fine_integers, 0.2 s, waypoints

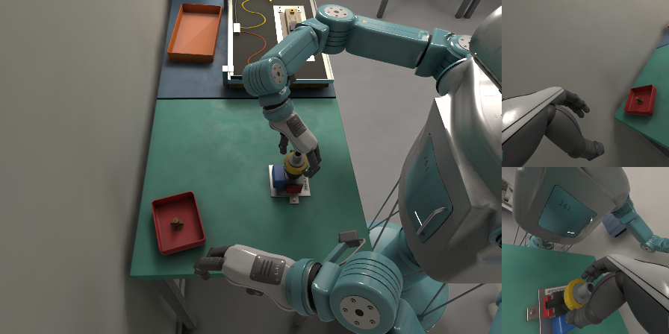R 465 -42 97, -1 1 -100, -73 69 1, 65, tips 15 7 125, 24 87 126, 7 86 126. L 594 278 228, 34 -3 -94, -91 25 -34, 60, tips 15 -9 124, 24 -84 125, 6 -84 125. Base. Camera 572 425 767, 0 -55 -84, -100 -4 3
46506,-4162,9674,12409,-28795,-138,6465,1503,678,12478,2407,8666,12560,654,8620,12568,59426,27819,22754,-17426,22727,-3401,5964,1481,-924,12431,2397,-8385,12534,636,-8392,12500,0,0,0

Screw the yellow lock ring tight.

46534,-4178,8961,14618,-27822,41,6424,1512,689,12481,2404,8687,12560,651,8640,12571,59419,27824,22804,-17423,22732,-3415,5961,1485,-906,12430,2394,-8399,12533,630,-8328,12501,-1,-2,0
